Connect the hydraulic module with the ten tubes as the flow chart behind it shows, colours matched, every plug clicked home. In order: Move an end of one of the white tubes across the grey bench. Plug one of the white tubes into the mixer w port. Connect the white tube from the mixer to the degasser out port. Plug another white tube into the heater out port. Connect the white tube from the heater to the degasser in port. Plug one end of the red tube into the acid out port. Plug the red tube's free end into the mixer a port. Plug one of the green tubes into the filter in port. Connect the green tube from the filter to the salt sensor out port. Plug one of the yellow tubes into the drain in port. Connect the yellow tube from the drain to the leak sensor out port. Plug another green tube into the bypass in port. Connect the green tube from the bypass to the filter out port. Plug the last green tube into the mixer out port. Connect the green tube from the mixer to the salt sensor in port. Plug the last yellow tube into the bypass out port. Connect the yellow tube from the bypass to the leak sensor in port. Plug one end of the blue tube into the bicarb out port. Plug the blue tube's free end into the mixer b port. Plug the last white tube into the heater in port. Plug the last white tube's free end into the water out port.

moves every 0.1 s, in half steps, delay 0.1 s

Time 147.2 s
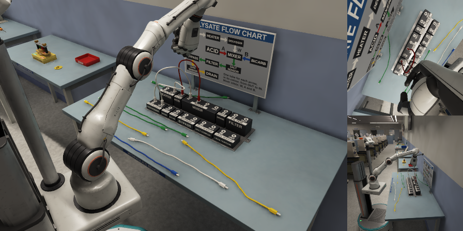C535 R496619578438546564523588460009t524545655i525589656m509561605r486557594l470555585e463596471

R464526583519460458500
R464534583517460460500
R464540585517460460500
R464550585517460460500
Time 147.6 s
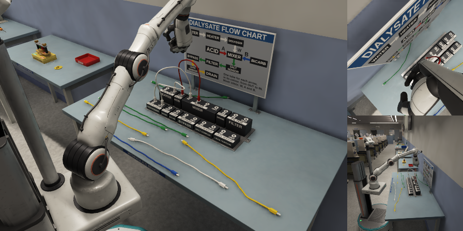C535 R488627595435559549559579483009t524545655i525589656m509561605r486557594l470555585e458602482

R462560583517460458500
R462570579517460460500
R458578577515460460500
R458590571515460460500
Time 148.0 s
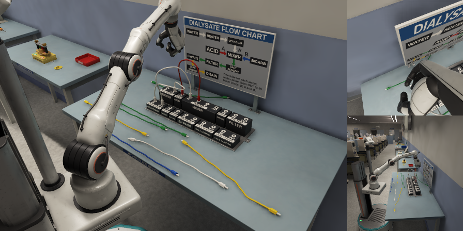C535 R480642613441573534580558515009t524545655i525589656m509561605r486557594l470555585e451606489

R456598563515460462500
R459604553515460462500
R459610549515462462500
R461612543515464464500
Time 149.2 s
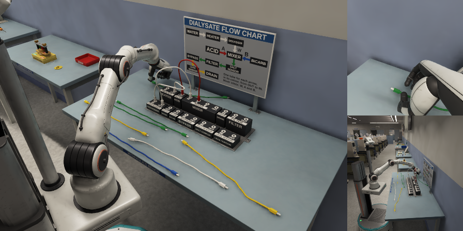C535 R464697636473594521569504572009t524545655i525589656m509561605r486557594l470555585e439612497

hold
hold
hold
R502498496
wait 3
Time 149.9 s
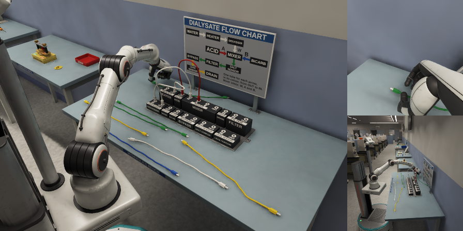C535 R464697635473594521570504572009t524545655i525589656m509561605r486557594l470555585e439612497

R500508496
R502520494502500498500
R502530494
R502530496
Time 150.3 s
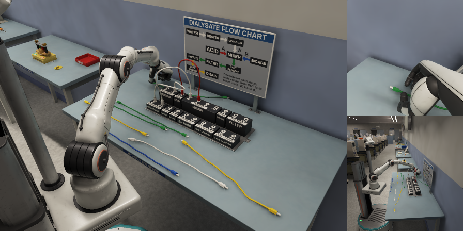C535 R465700635473594522570503572009t524545655i525589656m509561605r486557594l470555585e439612497

R502528496500502500500
R500522498
R498514498
R500508498
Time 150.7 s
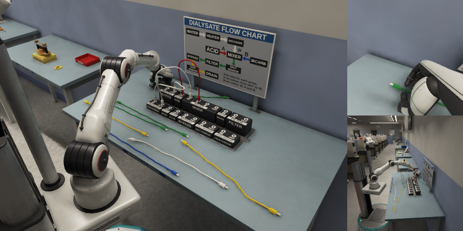C535 R465706635473594522570503571009t524545655i525589656m509561605r486557594l470555585e439614498

R500504496
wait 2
R498504496t500506500i500496501
R496504498
Ri500496501
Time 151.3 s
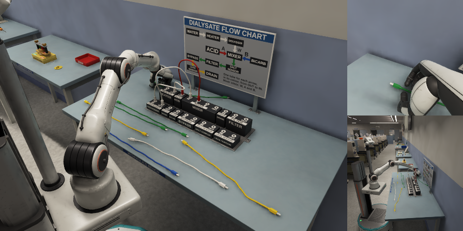C535 R465707635474594522570503571007t524546655i525588656m509561605r486557594l470555585e439614498

R496504496t500503500i501496500
Ri501496500
Rt500502500i500496500
Rt500502501i500496501
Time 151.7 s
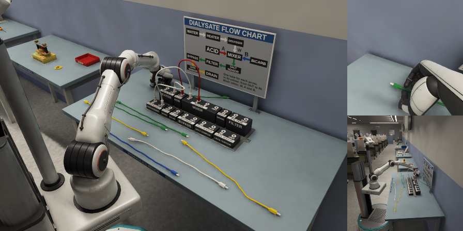C535 R465707635474594522570503571000t525552654i526582656m509561605r486557594l470555585e439614498

Rt500503501i500496501
Ri500496500
Rt499504500i500495500
R498496496i501495500
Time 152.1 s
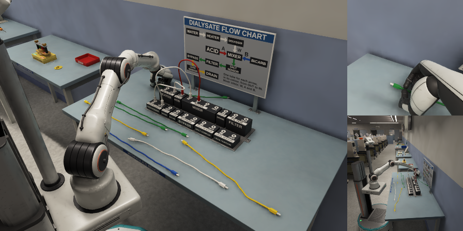C535 R465707635474594522570503571000t525554655i526578657m509561605r486557594l470555585e439614498

R498488496t500504500i501495500
R500472496t500504497i501495497m500501500
R500456498t501512493i502488493m500500496r500501496l500501497
R500450498t502517491i503484490m500500495r500500496l501500496
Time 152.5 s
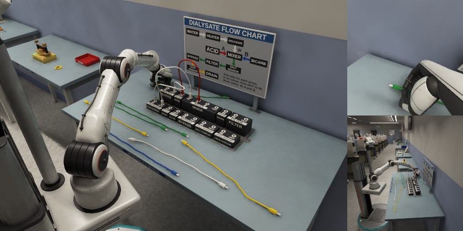C535 R464704635473594522570503571000t525555656i526577658m509561605r486557594l470555585e439613498

R498458498t501512494i502489494m500500495r500500496l501501496
R498474498t500510495i502491495m500500495r500500496l501501496
Rm500500496r500500496
Rm500500496r500501496l500501497
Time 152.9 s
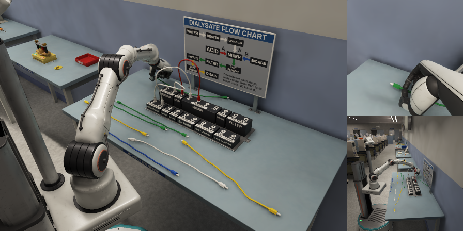C535 R464696635474594522570503571000t525556655i527575657m509562599r486557589l470557580e438611496

Rm500500496r500501496l500501497
R502492496m500500496r500501496l500501497
R504478496498500500500m500500496r500501496l500501497
R506458496496500498500m500501496l500501497
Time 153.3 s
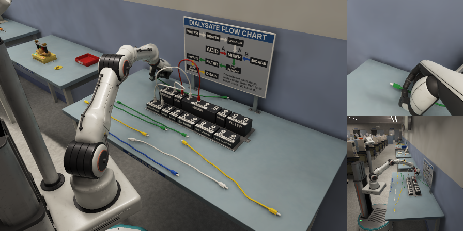C535 R465696635473594522570503571000t526556655i527575657m509562593r486558584l469558576e438611496

R510432498496500496500r499502497
R514414498494500496500m500502498
R518398498494502496500t500511495i501490495r499502499
R520392495494502494500t501512494i502488494
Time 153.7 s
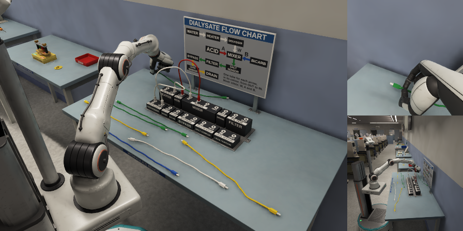C535 R467683635475595519571504571000t526556655i527575657m509563589r486560580l469559573e439610495

R520386491496500492500t501514492i503487492
R518386486498500494500t501516491i503485491r500501499
R517386480500502494500t500518490i501484489
R515386476502502492500t501518490i499483489
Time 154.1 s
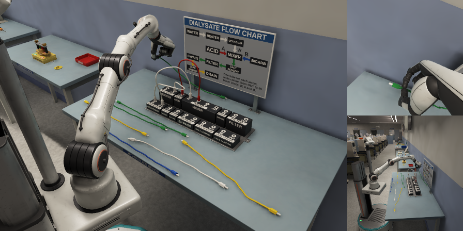C535 R472660633480596517572503570000t527557654i532574657m509564589r485561580l469559573e439610496

R513390474502502492500
R511402472502502494500
R511420474502500494500
R511428472502500494500
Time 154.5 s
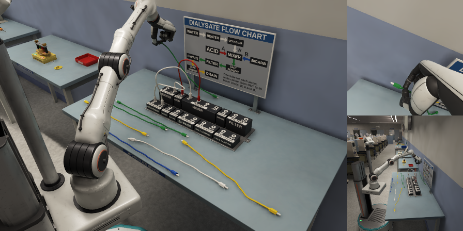C535 R475637629485597519573497568000t524558654i526575657m509564589r486561579l469559572e439608494

R511432470502500496500t503516491i503484490
R511434468502500496500t503512494i503488493m500500499l500501499
R515434464502502494500t502508496i502492495m500501499r500501498
R517434458500502494500r500501499
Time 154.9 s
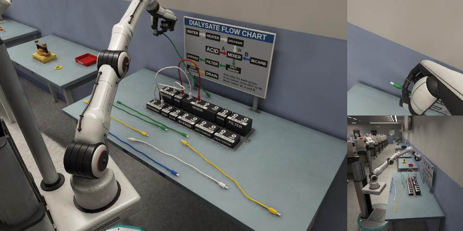C535 R478622623489597522573493568000t525557654i529575657m509564589r486561579l469559572e440604492

R523434451498500494500
R528434441496500494500t501509496i500490495m500500501
R534434427494502494500t501508496i500491495
R538438417492504494500t501509495i501490494l501499501
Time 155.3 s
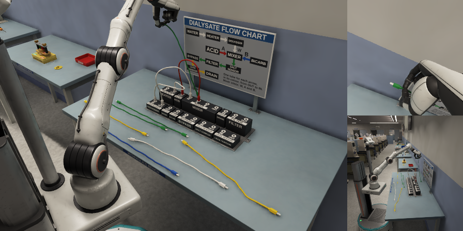C535 R483608614494598521573490567000t524557654i527575657m509565588r486562579l468560571e440599487

R542448409488504494500t502511494i502488493
R545458403484504496500t503513493i503487492
R545468399482504500500t503515493i503485491
R545474399482504502500t503517491i503483489
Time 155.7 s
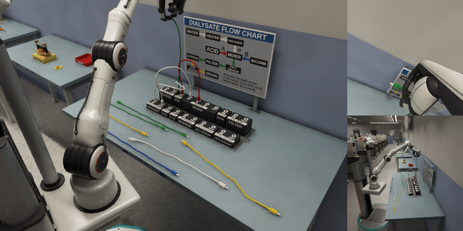C535 R493597595498599514575492566000t524557654i526575657m509565589r486562579l469559572e442590478

R543478397482504502500t502518490i502482488
R543480397482504502500
R543484393482504504500
R543488395482502506500
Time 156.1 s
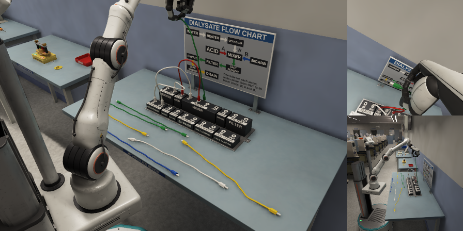C535 R502592573497600503577500564000t524558654i527575657m509565589r486562579l469559572e444585469

R543490393482502506500
R543492395484502506500
R541492395486500506500
R543492393486500508500
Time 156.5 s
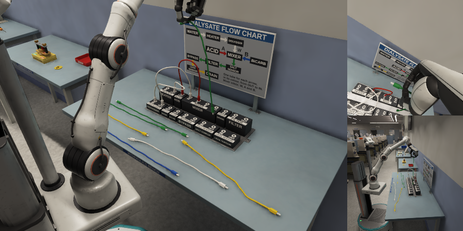C535 R511589551493599492578510562000t524558654i526575657m509565589r486562579l469559572e446580460

R543494391488500508500
R543496393490500506500
R543496393490498504500
R543496395492498504500
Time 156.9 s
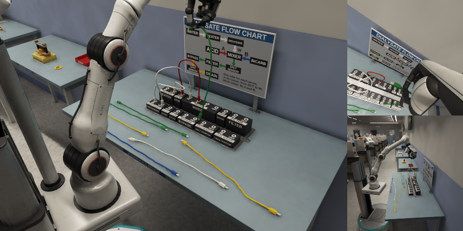C535 R520588528488598485577519561000t524558654i526575657m509565589r486562579l469559572e448577451

R541500395492498502500
R541500391
R539502393494498500500
R539504393494498500500
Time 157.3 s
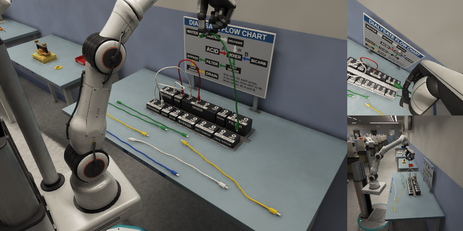C535 R529588505487597480576523561000t524558654i526575657m509565589r486562579l469559572e447574441

R537508393494498498500
R535510395494498496500
R533514395494498494500
R531518397494498494500
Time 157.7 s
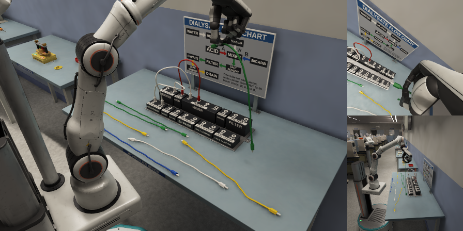C535 R538590481488596477575524562000t524558654i526575657m509565589r486562579l469559572e444571433

R531526399492498490500
R528530409490500488500
R518520442492500492500
hold
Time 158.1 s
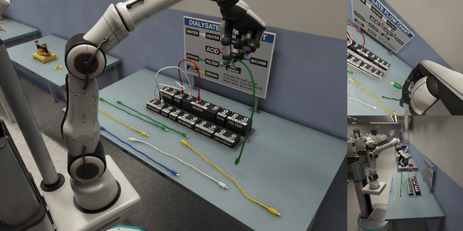C535 R545595460494596472576523561000t524558654i526575657m509565589r486562579l469559572e438569427

hold
Rt503514492i503485491
Rt502510495i502489494m500500499l500501499
Rt502508496i502491495
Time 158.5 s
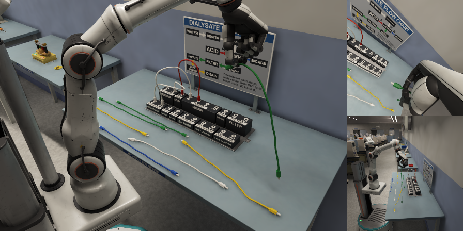C535 R546596457495595471576522561000t524558654i527575657m509565589r486562579l469559572e437569426

R498500500i501491495l501500500
hold
Rm500500501
hold
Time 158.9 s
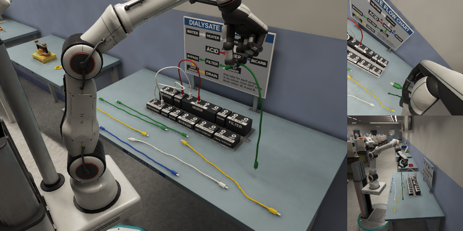C535 R546596457495595470576523561000t524557655i527575657m509565588r486562579l469560572e437569426

hold
R515530472492498490500
R529564451485496480500
R535586471479494473500t502509495i502490494
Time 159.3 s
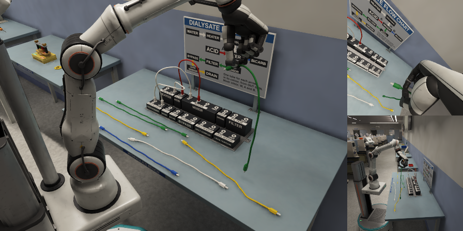C535 R548599455498595468576522561000t524557655i526575657m509565589r486562579l469560572e435569426

R534594509477492469500t502511494i502488493
R527594547477488467500t503513493i503487492
R520586569479484469500t503515492i503485491
R512580582483482472500t503517491i503483489
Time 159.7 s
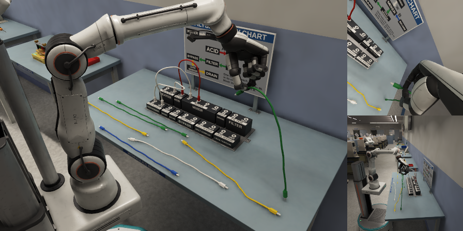C535 R556618455518587454577517562000t524557654i526575657m509565589r486562579l469560572e427568424

R508578588485480474500t502518490i501482488
R504574588487480476500
R502574590487480478500
R504574590487480478500
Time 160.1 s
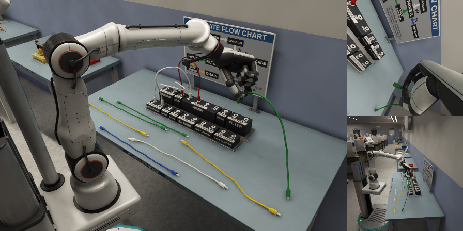C535 R560634472540575446571512569000t524558654i528575657m509565589r486562579l469560572e428568426

R506574592485478478500
R508572590485478478500i503481487
R510570588487478478500
R510570592489476476500
